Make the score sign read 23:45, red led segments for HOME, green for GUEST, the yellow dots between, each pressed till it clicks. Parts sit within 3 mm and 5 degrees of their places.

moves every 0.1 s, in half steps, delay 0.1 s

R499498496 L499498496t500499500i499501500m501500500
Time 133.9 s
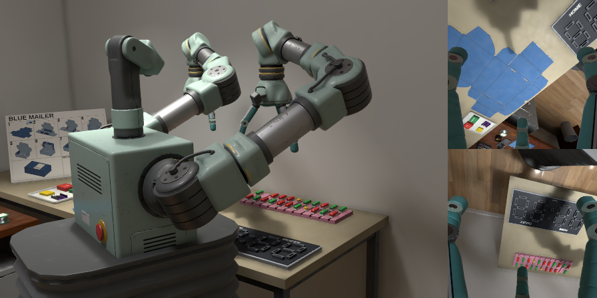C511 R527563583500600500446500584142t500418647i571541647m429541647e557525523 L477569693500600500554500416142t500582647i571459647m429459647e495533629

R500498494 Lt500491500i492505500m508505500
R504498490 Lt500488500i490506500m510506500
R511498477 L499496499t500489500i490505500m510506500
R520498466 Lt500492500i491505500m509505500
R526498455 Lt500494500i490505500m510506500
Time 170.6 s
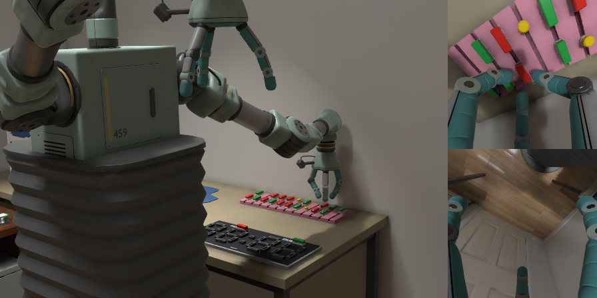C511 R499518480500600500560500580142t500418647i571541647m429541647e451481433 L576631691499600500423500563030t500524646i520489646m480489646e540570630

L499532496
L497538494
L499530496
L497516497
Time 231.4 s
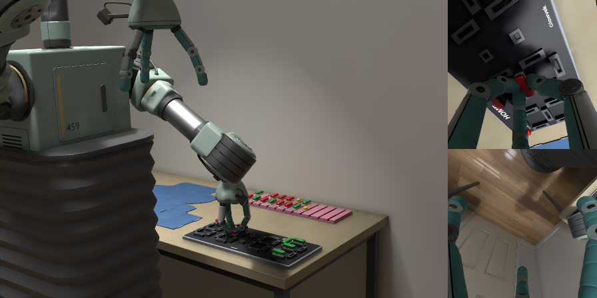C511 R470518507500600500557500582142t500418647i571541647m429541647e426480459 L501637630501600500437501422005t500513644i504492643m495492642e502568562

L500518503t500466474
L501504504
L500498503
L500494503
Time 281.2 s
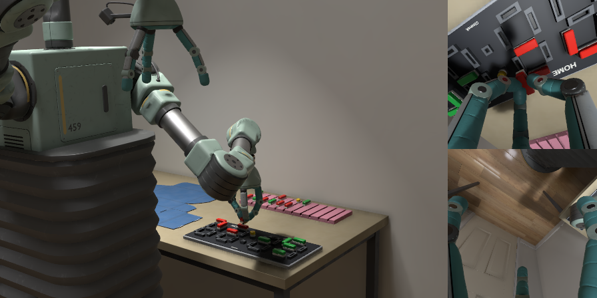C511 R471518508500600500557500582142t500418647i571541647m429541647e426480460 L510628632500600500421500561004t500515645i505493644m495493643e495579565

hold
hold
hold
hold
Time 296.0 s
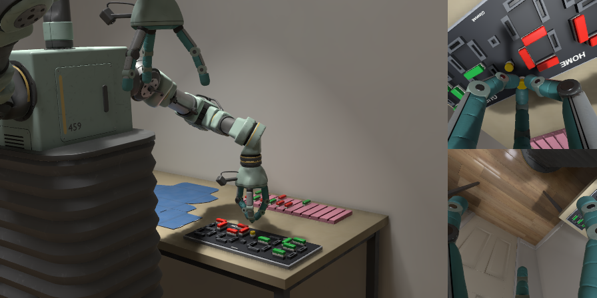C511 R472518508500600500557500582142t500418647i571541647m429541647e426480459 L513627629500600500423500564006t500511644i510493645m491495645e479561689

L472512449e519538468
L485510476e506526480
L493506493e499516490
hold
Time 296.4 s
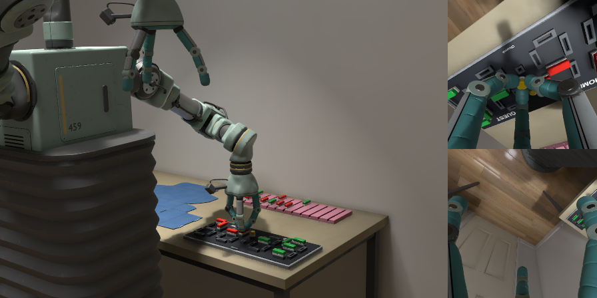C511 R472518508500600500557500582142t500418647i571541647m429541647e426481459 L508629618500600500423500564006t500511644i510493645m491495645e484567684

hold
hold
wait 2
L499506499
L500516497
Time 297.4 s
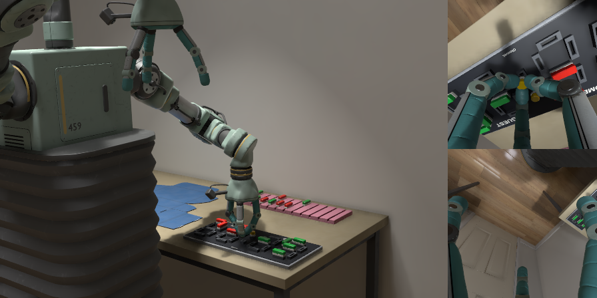C511 R472518508500600500557500582142t500418647i571541647m429541647e426480459 L508632617500600500423500564006t500511644i510493645m491495645e482570683

L497512500
L497510500
L497506500
L497506500
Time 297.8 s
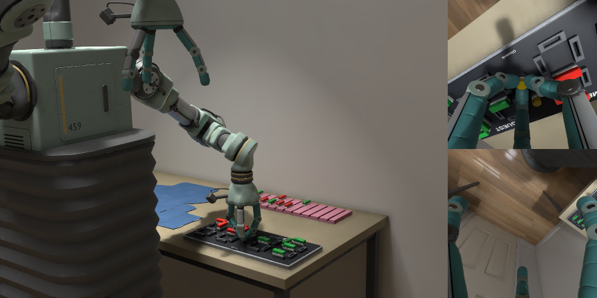C511 R471518508500600500557500582142t500418647i571541647m429541647e426480459 L508635617500600500423500564006t500511644i510493645m492495645e481572682

hold
hold
hold
L497508500
L497518500
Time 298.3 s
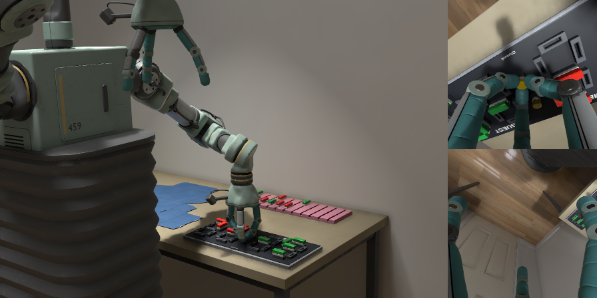C511 R472518508500600500557500582142t500418647i571541647m429541647e426480459 L508636617500600500423500564006t500511644i510493645m492495645e480572682

L497528500e483528489
L497534500e480532486
L497534500t500467474i460523457m539523456e482532487
hold
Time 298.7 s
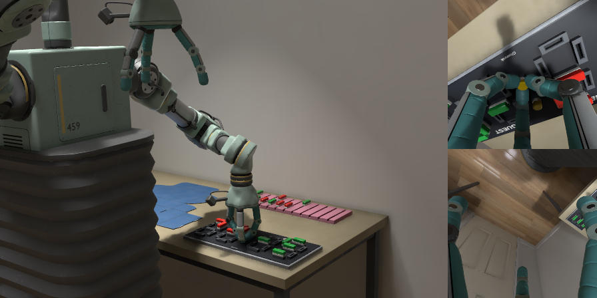C511 R471518508500600500557500582142t500418647i571541647m429541647e426480459 L508636617501600499423501564006t500512645i510494644m492495644e479574681

L497520503
L497506503
L497496503
L496490501
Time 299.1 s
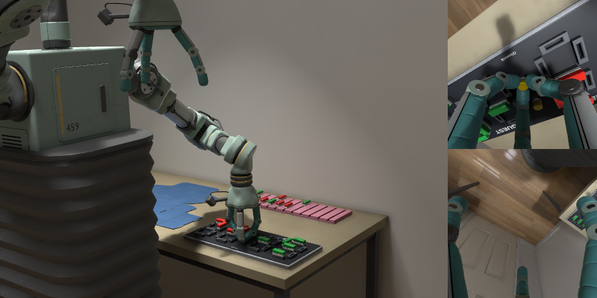C511 R471518508500600500557500582142t500418647i571541647m429541647e426481459 L508636617501600500423501564006t500512644i510495644m491496644e480574681

hold
hold
L497492500
hold
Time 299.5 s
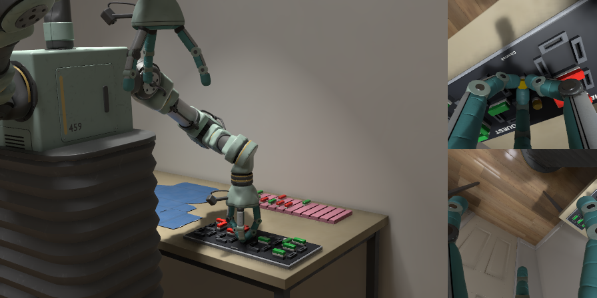C511 R472518508500600500557500582142t500418647i571541647m429541647e426481460 L508636617500600500423500564006t500512644i510494645m491496645e480573682

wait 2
L497494500t500481489i476514482m524514481
Lt500499500i499500500m501500500
Lt500501500i501499500m499499500
L497492500t500502500i502499500m498499500
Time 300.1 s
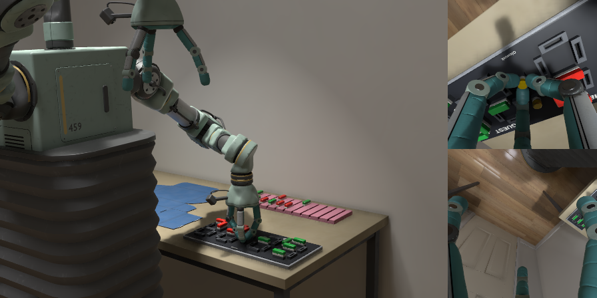C511 R472518508500600500557500582142t500418647i571541647m429541647e426480459 L508636617500600499423500564009t500514645i511493646m490495646e480573682

L497478500t500503499i502499499m498499499
L499462504t500507500i506497500m492496500e518474504
L503454517t500508501i507496500m491495500e515460516
L511458537t500505502i506497501m493496501e504450527
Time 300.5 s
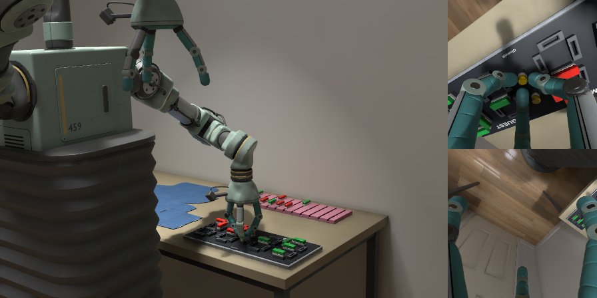C511 R472518508500600500557500582142t500418647i571541647m429541647e426480459 L508632617500600500423500564019t500519645i515491645m485492645e482571682

L522470571t500502501m496497501e481440544
L533482602t500501501i502499501e456444552
L543490629e432462550
L547496642e423482542
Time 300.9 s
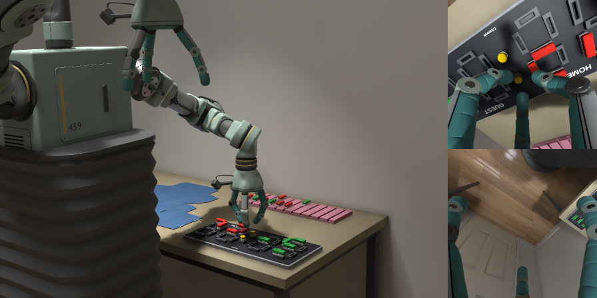C511 R472518508500600500557500582142t500418647i571541647m429541647e426480459 L512628629500600499423500564030t500523646i520489646m480489646e479562689

L550496647e425498529
L551496649e438504519
L551496649e452508511
L549496649e469506505
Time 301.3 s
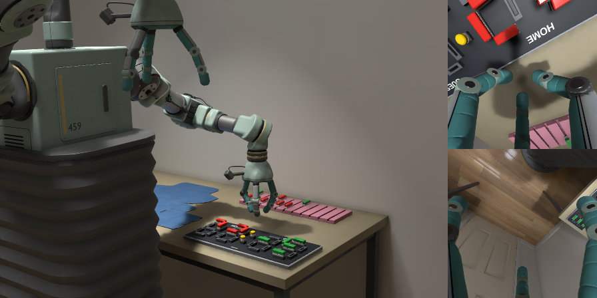C511 R471518508500600500557500582142t500418647i571541647m429541647e426481459 L521628653500600499423500564030t500523647i520489647m480488646e466560695

L549496649e484506501
L547496647e501504499
L550496647e514504494
L549498646e531502492
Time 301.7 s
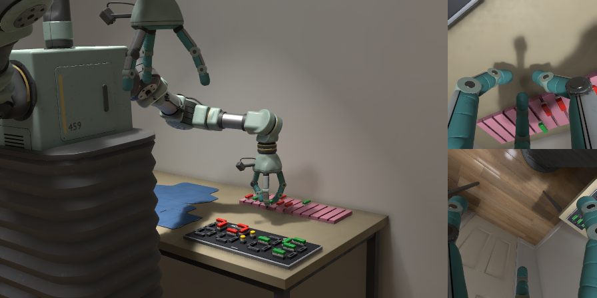C511 R472518508500600500557500582142t500418647i571541647m429541647e426480459 L529628677500600499423500564030t500523647i520489647m480488646e462561696

L550496647e544498488
L550498645e558492485
L547502636e572490479
L542510622e579488475
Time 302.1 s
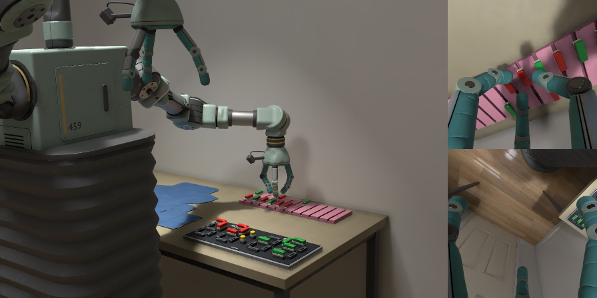C511 R472518508500600500557500582142t500418647i571541647m429541647e426480459 L538628701500600499423501563030t500523647i520489647m480488646e467561694

L531512591e574492475
L518512558
L507506527
L501500510503500500500
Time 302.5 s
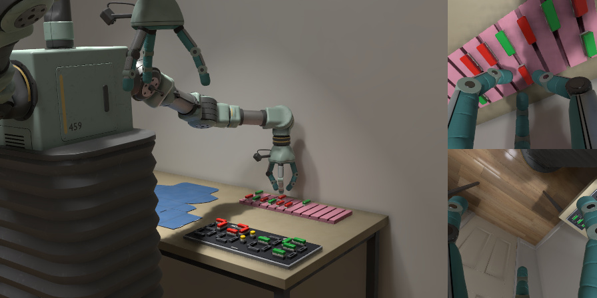C511 R472518508500600500557500582142t500418647i571541647m429541647e425481459 L543631716500600499423501564030t500523647i520489647m480488646e478559691

hold
hold
hold
hold
L499516496
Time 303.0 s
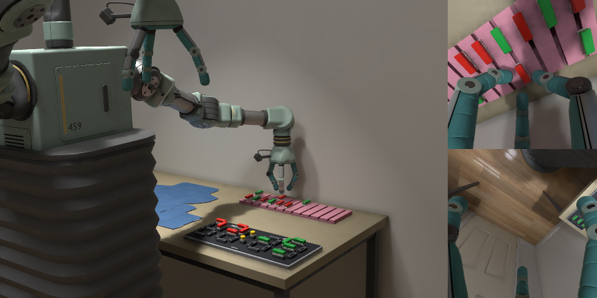C511 R471518508500600500557500582142t500418647i571541647m429541647e425481459 L543631717499600500423500564030t500523647i520489647m480488646e480559690

L501532493
L500540494
L500530494
L497516497
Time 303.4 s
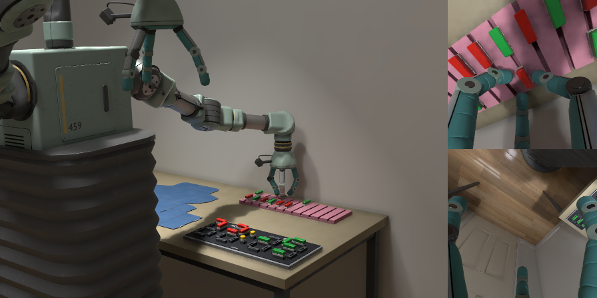C511 R472518508500600500557500582142t500418647i571541647m429541647e425481459 L544636716499600500423500564030t500523647i520489647m480488646e481561688

hold
hold
hold
Lt500495500i496502500m503502500
Lm504502500
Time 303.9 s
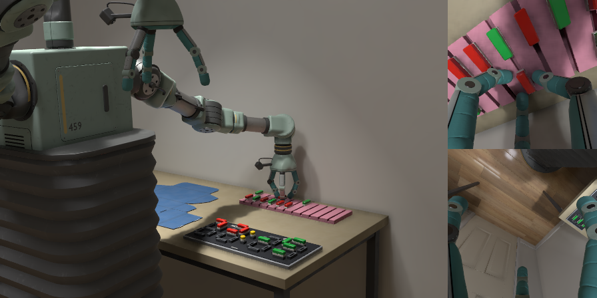C511 R472518508500600500557500582142t500418647i571541647m429541647e425481459 L544638716499600500423500564030t500523647i520489647m480488646e482562687

Lt500495500i495503500m504502500
Lt500495500i495503500m504502500
Lt500495500i495503500m504502500
Lt500499500i495503500m504502500
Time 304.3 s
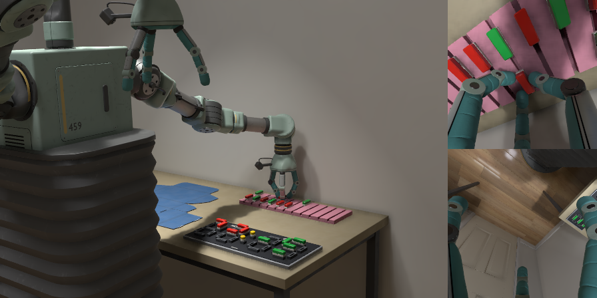C511 R472518508500600500557500582142t500418647i571541647m429541647e425481459 L544638716499600500423500564020t500518647i516491647m484490647e482562687

Lt500500499i500500499m504503500
Lm505503500
Lm505503499
Lt500498499i498502499m502502499
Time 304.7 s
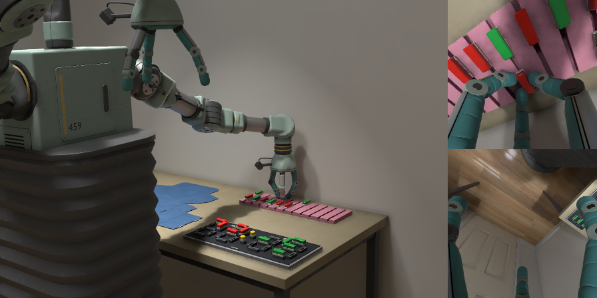C511 R472518508500600500557500582142t500418647i571541647m429541647e425481459 L544638716499600500423500564017t500518647i514492647m487492647e482562687

Lt500483492i480512488m518512487
Lt500469480i465521470m533520469
L496498499t500461470i461524457m539524455
L497502500i466523460m535523458
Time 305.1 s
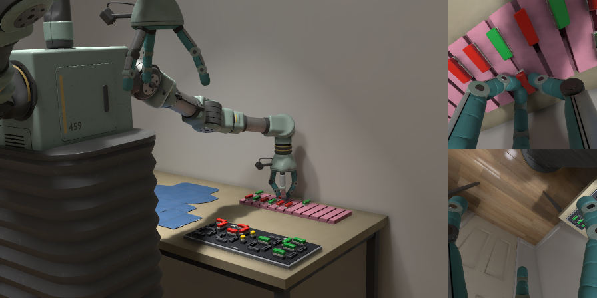C511 R472518508500600500557500582142t500418647i571541647m429541647e425481459 L544638716499600500423500564006t500516646i506494643m495494644e482562687

L497508500t500464472i466523461m534524459
Lt500465473
L496498499
L496488499
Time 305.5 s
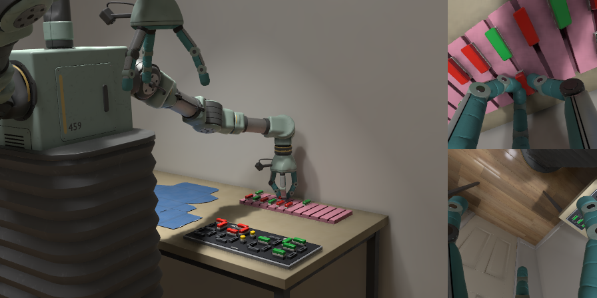C511 R471518508500600500557500582142t500418647i571541647m429541647e425481459 L544638716500600500423500564005t500515645i505493642m496493643e482563687

L496474499
L497458500
L496450499
L496460499
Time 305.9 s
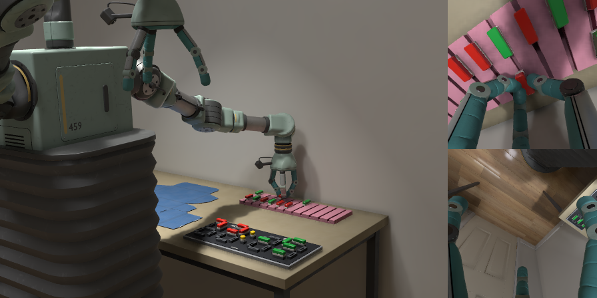C511 R472518508500600500557500582142t500418647i571541647m429541647e426481459 L544636716499600500423500563005t500514645i505493642m495493643e481561688

L494474497
hold
hold
hold
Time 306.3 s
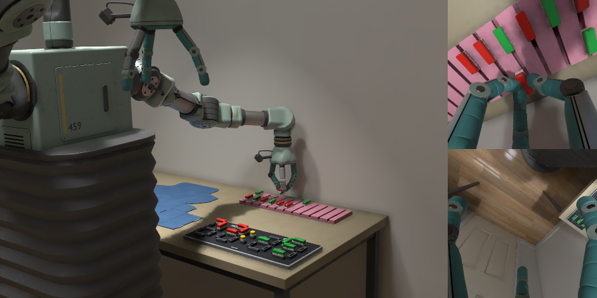C511 R471518508500600500557500582142t500418647i571541647m429541647e425481459 L544631716500600500423500564005t500514645i505493642m495493643e480559690

hold
L490484484
L480472463
L464468426
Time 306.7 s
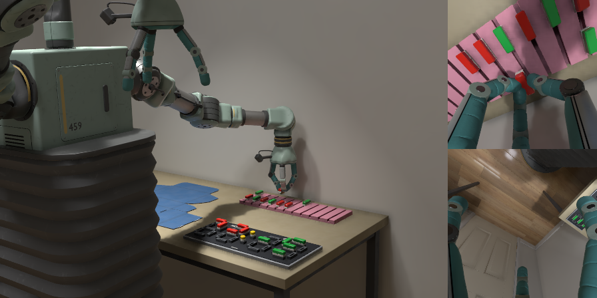C511 R472518508500600500557500582142t500418647i571541647m429541647e425481459 L544631716499600500423500563005t500514645i505493642m495493643e479559690

L448474394
L437484371
L432490357
L430494352
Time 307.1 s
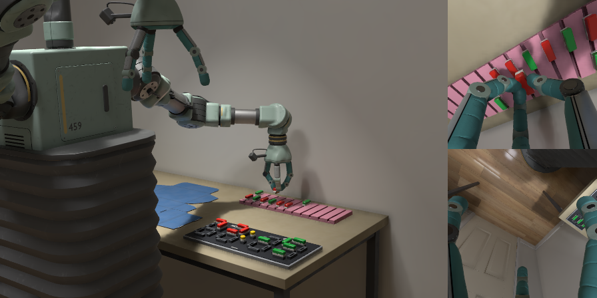C511 R471518508500600500557500582142t500418647i571541647m429541647e425481459 L538627701500600501423499564005t500514645i505493642m495493643e468560695

L430496350e459504510
L430498350e475504505
L429500348e490502501
L429498348e506496500
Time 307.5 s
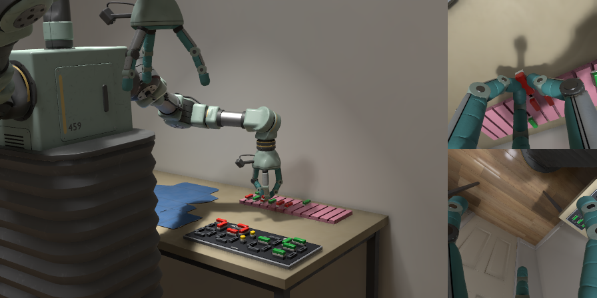C511 R472518508500600500557500582142t500418647i571541647m429541647e426481459 L527626677500600501423499564005t500514645i505493642m495493643e459560697

L430498350e523492497
L430498350e542492492
L432498351497502500500e561494485
L432498351e581494476
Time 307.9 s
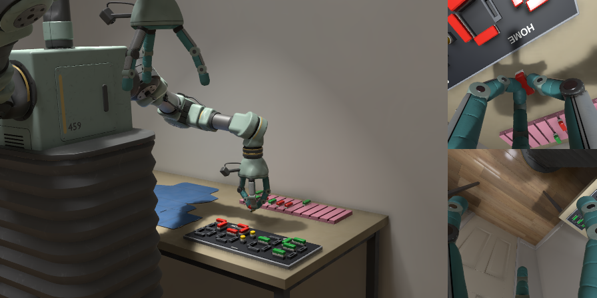C511 R471518508500600500557500582142t500418647i571541647m429541647e426480459 L516626653500600500423500564005t500514645i505493642m495493643e461559697

L433498355e595500465
L441502375e589514457
L453506401500500500500e570530454
L469510438
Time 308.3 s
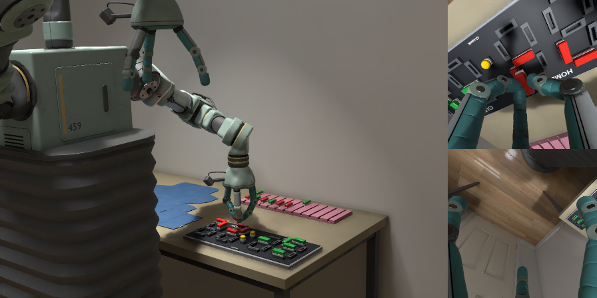C511 R472518508500600500557500582142t500418647i571541647m429541647e426480459 L505627629500600500423500564005t500514645i505493642m495493643e475559692

L483512466
hold
hold
hold
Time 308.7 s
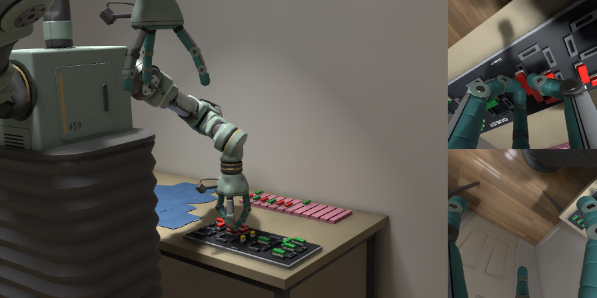C511 R472518508500600500557500582142t500418647i571541647m429541647e426480459 L501629621500600500423499564005t500514645i505493642m495493643e479564687

hold
hold
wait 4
L500508500500498500500
L501516499
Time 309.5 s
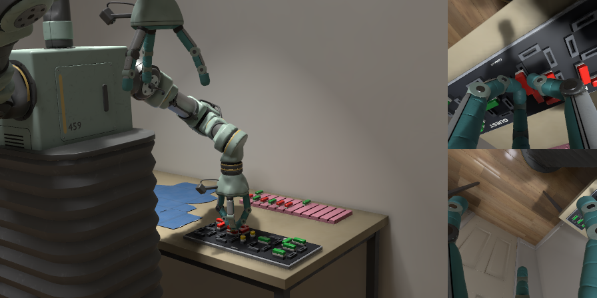C511 R472518508500600500557500582142t500418647i571541647m429541647e426480459 L501629621500600500423500564005t500514645i505493642m495493643e479564687

L501524499
L500522500500498500500
L499518499
L497514500
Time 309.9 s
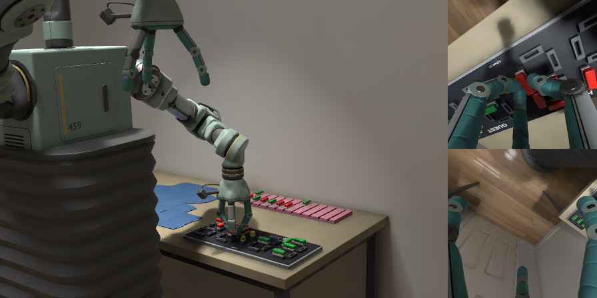C511 R472518508500600500557500582142t500418647i571541647m429541647e426480459 L502633621499600500423499563005t500514645i505493642m495493643e478567686

L497512500
L497510500
L497506500
hold
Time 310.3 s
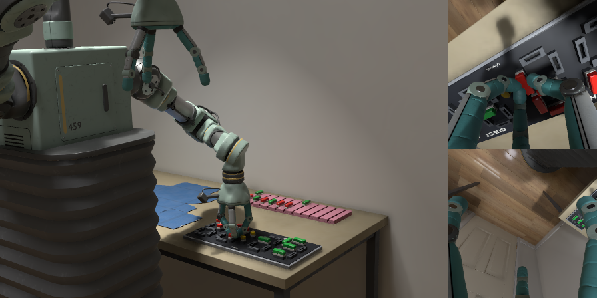C511 R472518508500600500557500582142t500418647i571541647m429541647e426480459 L502635621499600500422499563005t500514645i505493642m495493643e477569686

L497500500
hold
hold
L497510500
L497520500e484524493
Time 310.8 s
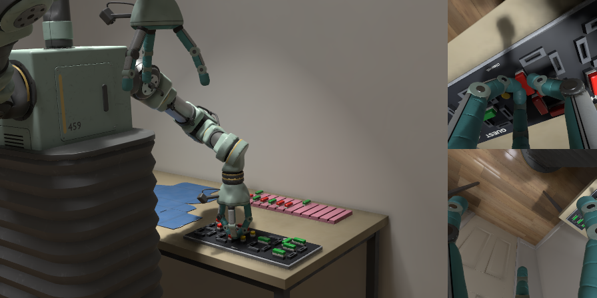C511 R471518508500600500557500582142t500418647i571541647m429541647e426480459 L502636621500600500423500563005t500514645i505493642m495493643e476569686

L497530500
L496536501
L499536501i467523462m534524460
L499532501
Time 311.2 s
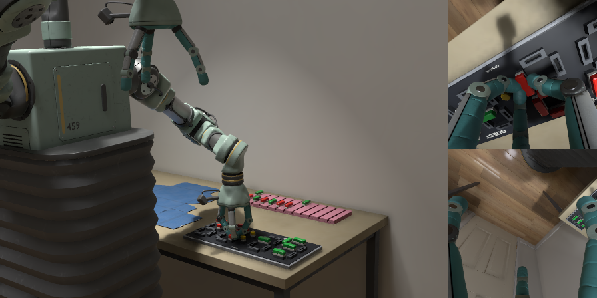C511 R471518508500600500557500582142t500418647i571541647m429541647e426480459 L502637621500600500423500563004t500514644i505493642m496493643e475571685

L499516501i467524463
L499502501
L499494501
L499490501
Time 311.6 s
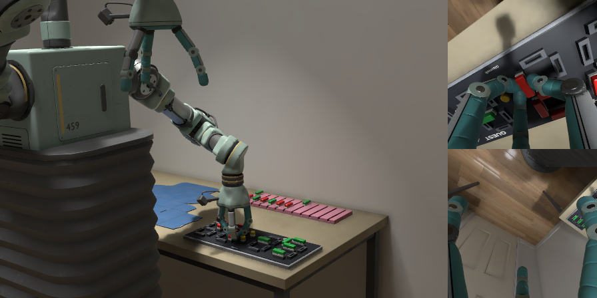C511 R471518508500600500557500582142t500418647i571541647m429541647e426481459 L502637621500600500423499563004t500514644i504493642m496493643e476571685

hold
Li467524462
hold
Li467524461
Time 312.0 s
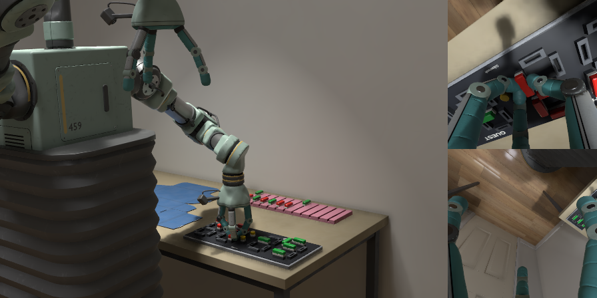C511 R472518508500600500557500582142t500418647i571541647m429541647e426480459 L502637621499600500422499563004t500514644i505493643m496493643e476570686

hold
hold
Lt500481490i480514484m520515483
L499494499t500499500i499500500m501500500
L497494500t500501500i501499500m499499500
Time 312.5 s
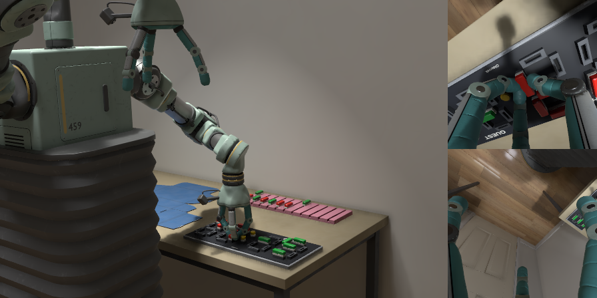C511 R472518508500600500557500582142t500418647i571541647m429541647e426480459 L502636621500600500422500563005t500515645i505493643m495493643e476570686

L497492500t500502499i502499500m498499500
L497476500t500502499i502499500m498499499
L497460503t500505500i507497501m492497501e517474509
L500452517t500507501i510497502m489497501
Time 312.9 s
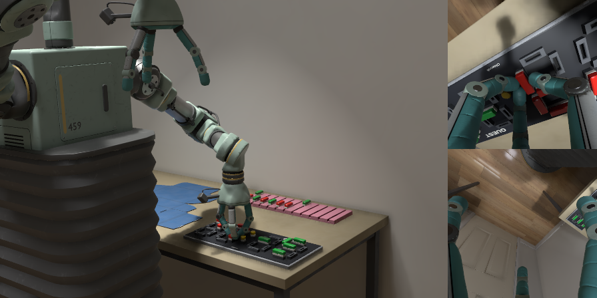C511 R472518508500600500557500582142t500418647i571541647m429541647e426480459 L502635621499600500422500563012t500518645i508491644m492491644e477569686

L504456538t500505501i510498502m490498502
L511468571t500501501i507499502m493499502e469442545
L516480599i504500501e435454550
L522490625e402474549
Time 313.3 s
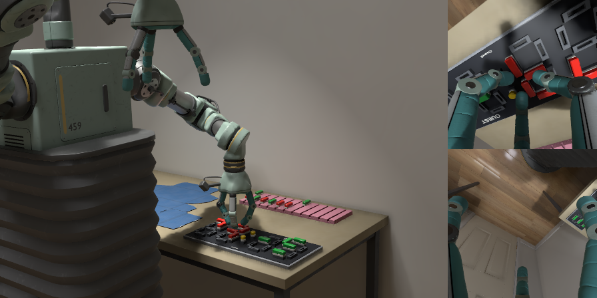C511 R472518508500600500557500582142t500418647i571541647m429541647e426480459 L503628628499600500423500563028t500523646i518489646m481489646e477561690

L526494646m499500500e384494539
L530494659i501500500e378520522
L531496666t500501501e391534506
L530496667e411548492
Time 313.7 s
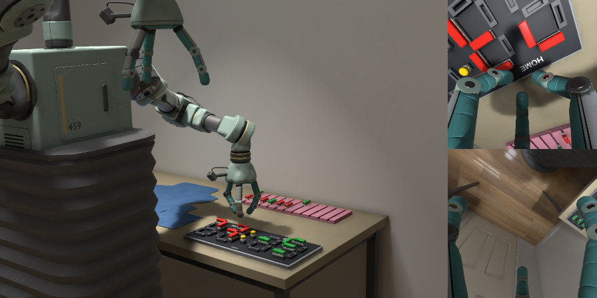C511 R471518508500600500557500582142t500418647i571541647m429541647e426480459 L508628651499600499422500563029t500523646i520489646m480488646e459559697

L530498667501502499500e439538490
L531498666e466526491
L531498666e492512494
L531496666e510506496
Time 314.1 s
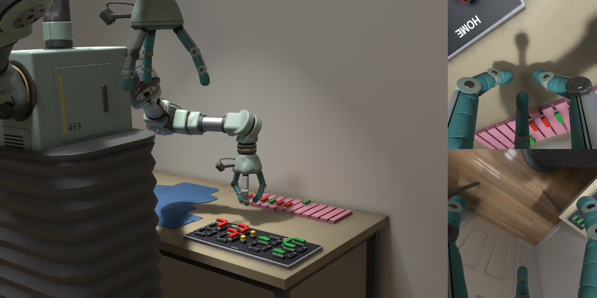C511 R472518508500600500557500582142t500418647i571541647m429541647e426481459 L514628679499600499423500564030t500524647i520489646m480488646e446565697

L530496664e527502496
L531496663e544500496
L533498664e564494496
L531502657e578490493
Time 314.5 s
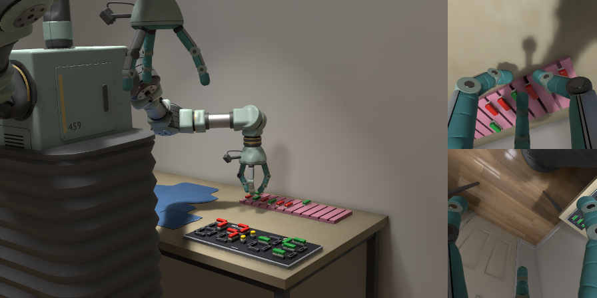C511 R472518508500600500557500582142t500418647i571541647m429541647e426480459 L519628706500600499423500564030t500524647i520489646m480488646e448565696

L532508646e592486491
L523512615
L515514578
L507510541
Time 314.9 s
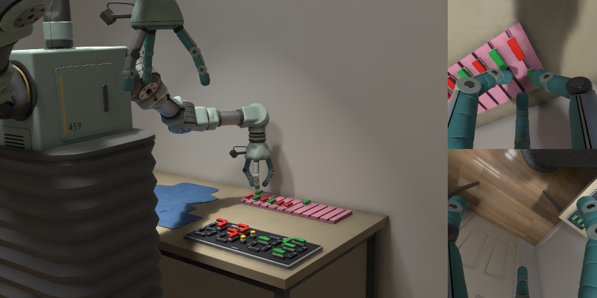C511 R472518508500600500557500582142t500418647i571541647m429541647e426481459 L523630729500600499423501564030t500524647i520489646m480488646e461564695

hold
L501498504
hold
hold
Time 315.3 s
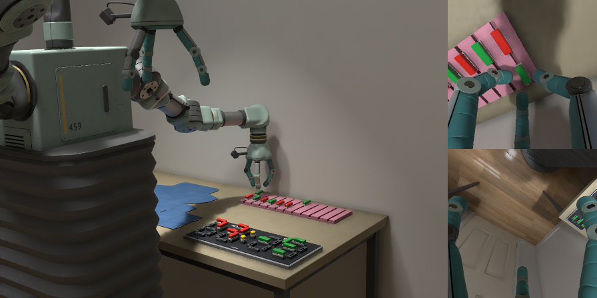C511 R471518508500600500557500582142t500418647i571541647m429541647e425481459 L524631732500600500423500564030t500524647i520489646m480488646e466563694

hold
L500514497
L501530496
L501538496
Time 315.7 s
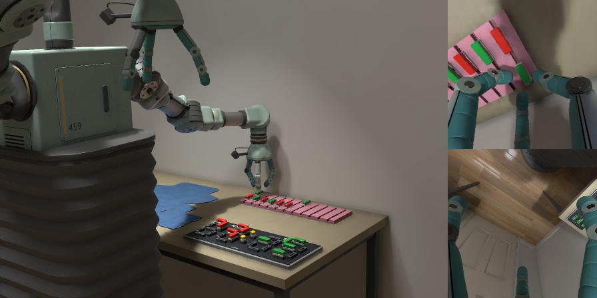C511 R472518508500600500557500582142t500418647i571541647m429541647e425481459 L525632732500600500423500564030t500524647i520489646m480488646e466563694

L500530497500500500500
L499516499
hold
hold
